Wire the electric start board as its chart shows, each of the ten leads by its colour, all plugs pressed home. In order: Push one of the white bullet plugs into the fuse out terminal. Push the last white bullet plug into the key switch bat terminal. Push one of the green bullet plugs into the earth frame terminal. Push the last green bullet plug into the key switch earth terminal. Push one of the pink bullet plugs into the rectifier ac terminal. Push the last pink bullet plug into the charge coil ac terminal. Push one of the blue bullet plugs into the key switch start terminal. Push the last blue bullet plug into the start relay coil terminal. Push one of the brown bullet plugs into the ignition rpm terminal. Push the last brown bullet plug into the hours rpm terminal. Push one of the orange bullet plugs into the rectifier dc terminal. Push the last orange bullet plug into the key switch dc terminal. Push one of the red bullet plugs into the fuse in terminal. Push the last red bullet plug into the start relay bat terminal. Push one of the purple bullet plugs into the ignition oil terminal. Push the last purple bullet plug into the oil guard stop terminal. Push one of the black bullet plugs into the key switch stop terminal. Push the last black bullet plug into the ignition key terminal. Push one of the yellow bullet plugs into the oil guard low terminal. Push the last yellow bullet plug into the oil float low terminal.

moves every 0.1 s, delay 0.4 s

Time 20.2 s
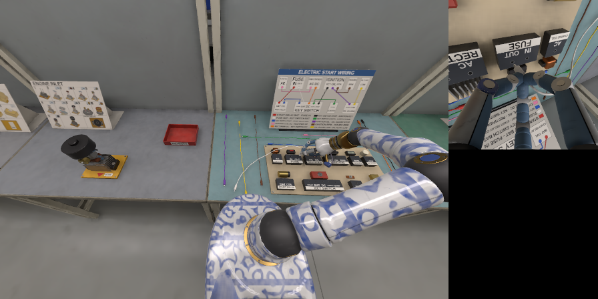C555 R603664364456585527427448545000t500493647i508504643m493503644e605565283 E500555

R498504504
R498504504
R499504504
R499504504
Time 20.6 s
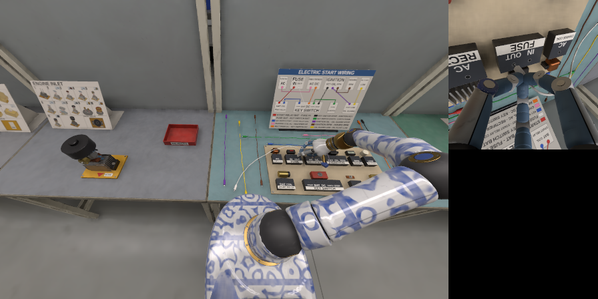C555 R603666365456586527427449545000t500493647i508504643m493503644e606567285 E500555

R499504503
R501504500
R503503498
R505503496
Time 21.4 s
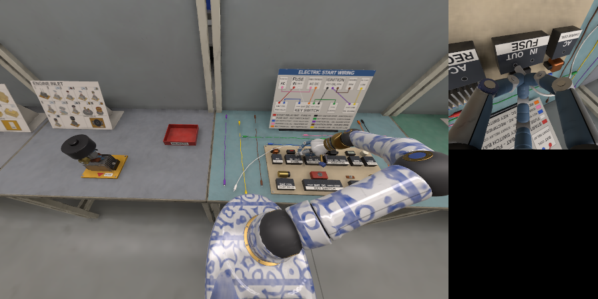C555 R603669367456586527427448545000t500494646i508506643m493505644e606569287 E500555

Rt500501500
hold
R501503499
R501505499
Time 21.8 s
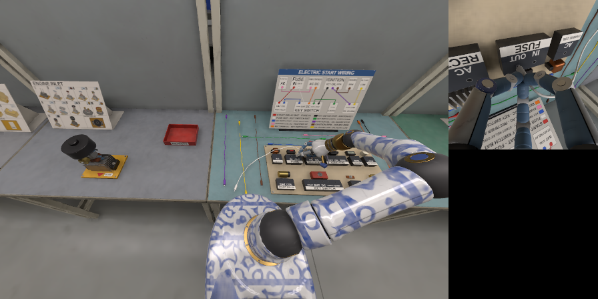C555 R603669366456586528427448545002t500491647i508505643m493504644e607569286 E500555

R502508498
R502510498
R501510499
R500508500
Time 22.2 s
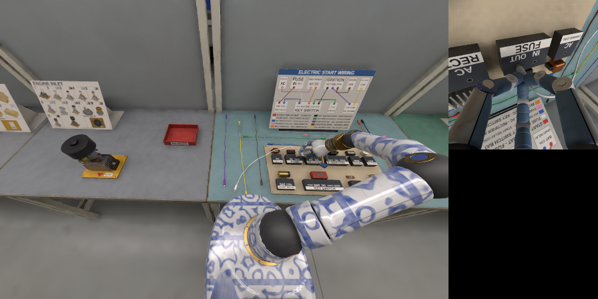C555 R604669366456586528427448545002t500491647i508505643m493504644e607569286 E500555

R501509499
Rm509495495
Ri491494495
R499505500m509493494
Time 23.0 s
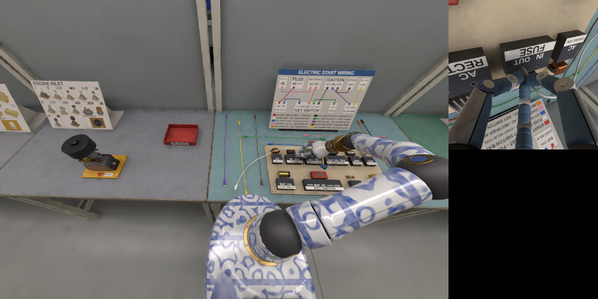C555 R604670366456585528427448545003t500492647i509507644m493506644e608570286 E500555

hold
hold
R501498500
Ri506503499m493504501
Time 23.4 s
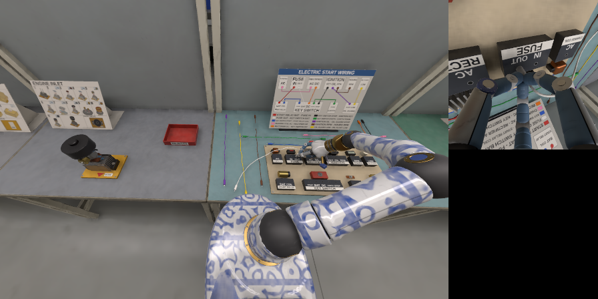C555 R603670366456586527427449545001t500491647i508504643m493503643e607569286 E500555

Ri508504499m491505500
Ri508504499
Ri504503502m495503502
Ri498500503m501500503
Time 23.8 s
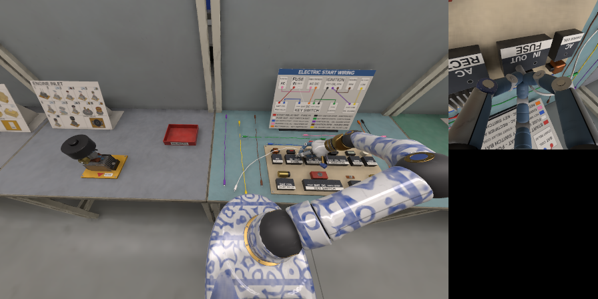C555 R604669366457586527427449545003t500491647i509504642m491504643e607569286 E500555

Ri495498502m503499502
Ri496499502m503499501
Ri499500502
Rm501500501
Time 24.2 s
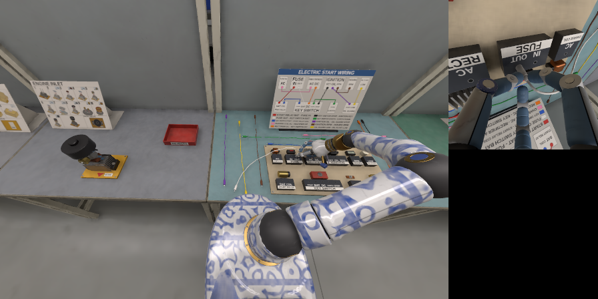C555 R604669366457586527427449545012t500492647i515508644m485508645e607569286 E500555

Ri500500501
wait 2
R501497499
R502492498
R502482496
R498476492498501501500
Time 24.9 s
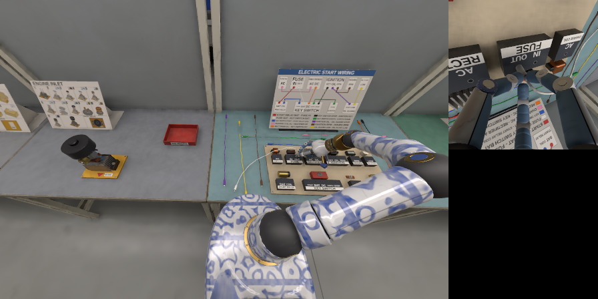C555 R604669366457586527427449545008t500492647i512507647m488507647e607569286 E500555

R478482487492504501500
R458492484486508502500
R448499484479512502500
R447503484474515501500
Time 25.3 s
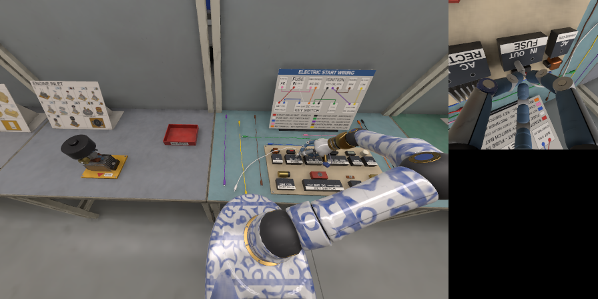C555 R604662364457586527427449546008t500492647i512507647m488507647e605564284 E500555

R448505486471517500500
R450505487470518499500
R452505488469519497500
R454505488469519494500
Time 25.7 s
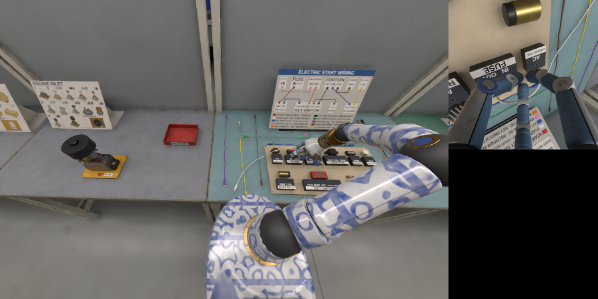C555 R584661356458590509438464570008t500492647i512507647m488507647e593553290 E500555

R454505488469518492500
R454505488470518491500
R454505488470518490500
R453505487470517488500
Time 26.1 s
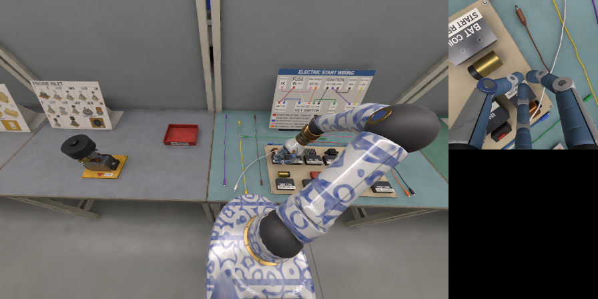C555 R564663350461590480461504592008t500492647i512507647m488507647e579550305 E500555

R451506487471515487500
R449507486473514486500
R448508485476513486500
R449511484478511486500e471523525
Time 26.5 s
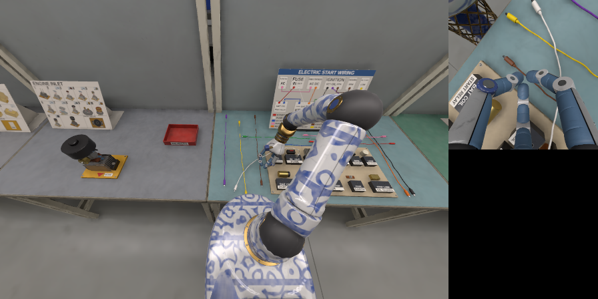C555 R544665343466580451489548587008t500492647i512507647m488507647e566554320 E500555

R461518488485507490500
R477524493492504495500
R490520497
R498513499
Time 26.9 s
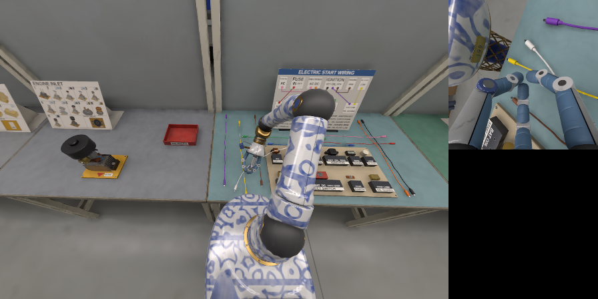C555 R521669335471564428519577561008t500492647i512507647m488507647e553563332 E500555

R500506500
hold
hold
hold
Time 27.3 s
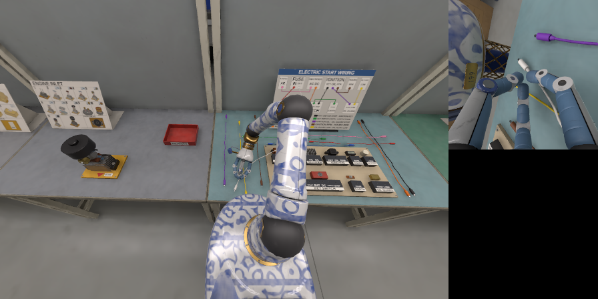C555 R516676334471561426523579557008t500492647i512507647m488507647e549571337 E500555

R500501498
R500502496
R499504492500499500500
R498506488
R497508486
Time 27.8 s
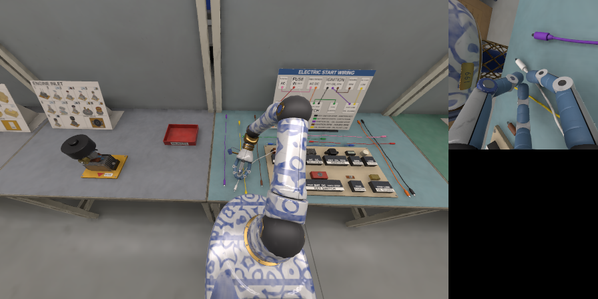C555 R516677334471561426523579557008t500492647i512507647m488507647e549571337 E500555

R497509485
R497509486501499500500
R498510488
R499509492
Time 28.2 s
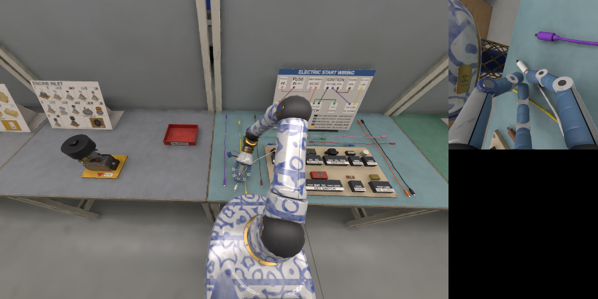C555 R515680328472561426522579557008t500492647i512507647m488507647e549571337 E500555

R499508496
R499507498t500501499i500503501m499503501
R499507498i501507502m499508502
Rt500505498i502511504m498512503
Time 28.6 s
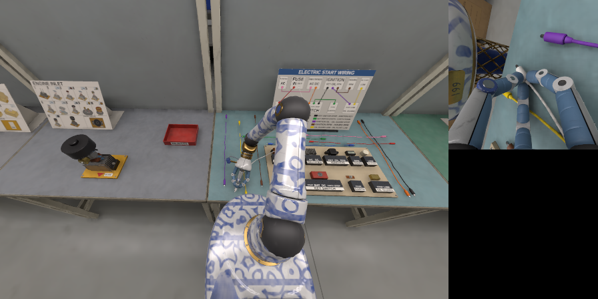C555 R515684324472562426521579558006t500491647i511504646m489504646e548572338 E500555

Rt500507497i503516505m498517504
Rt500509496i503519505m496519504
Rt500509496i505520505m494521505
hold
R500505498
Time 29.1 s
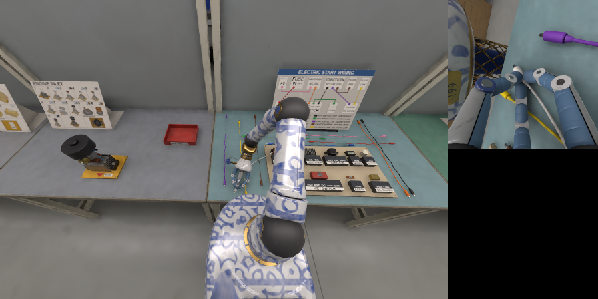C555 R514684325472562426521579558005t500491647i511503646m489503645e548573338 E500555

R500503498
R500503499t500497501i501502501m499502501
Rt500493502i502501500
Rt500490504i503500500
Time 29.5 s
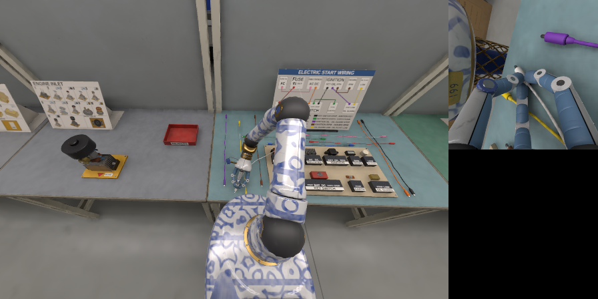C555 R514684324472561426521579558005t500493646i511505646m489505646e548572338 E500555

Rt500491503i504503500m498503501
Rt500497502i504506502m497506502
Rt500504499i505508503m496509503
Rt500507498i492500499m508501498
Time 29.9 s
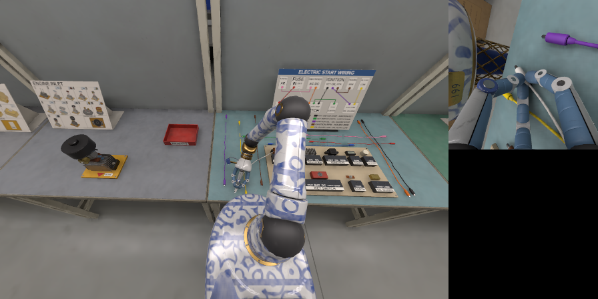C555 R515683324472562427521579558006t500491647i511505646m489504646e548572338 E500555

Ri483494490m517494490
hold
Rt500504497i487496491m513496491
Rt500507496i489498493m512498493
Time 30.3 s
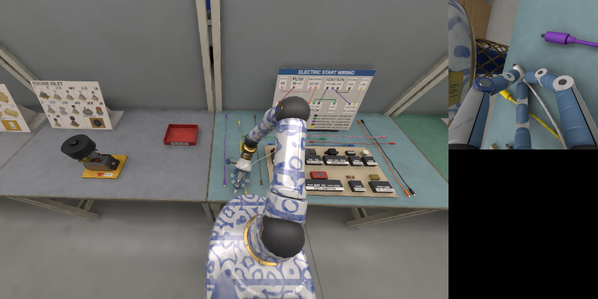C555 R515684324472562426521579558008t500488648i512505645m489505646e548572338 E500555

Rt500509495i489499494
Rt500511494m511499494
hold
hold
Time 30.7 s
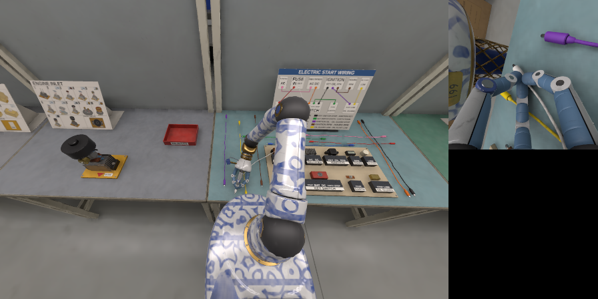C555 R515684324472562426521579558001t500490647i508502643m493502644e548572338 E500555

hold
R500498500
R500493500
R501484500
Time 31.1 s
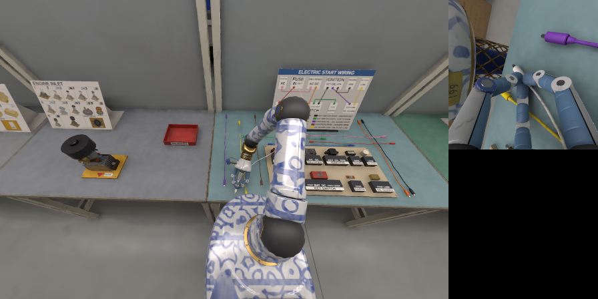C555 R515684324472562426521579558001t500492646i508503643m493503644e548572338 E500555

R504475500
R515468500503500500500
R528465500508499501500
R542470499514497501500
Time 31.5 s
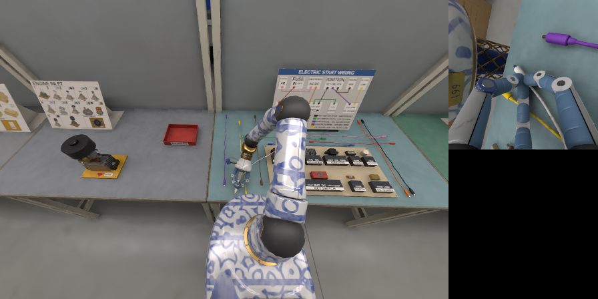C555 R515680324472562427522579558000t500494645i507505643m493505644e548569336 E500555

R552476499519496501500
R557483500523495500500
R558487500525495499500
R558489500527494499500t500498502
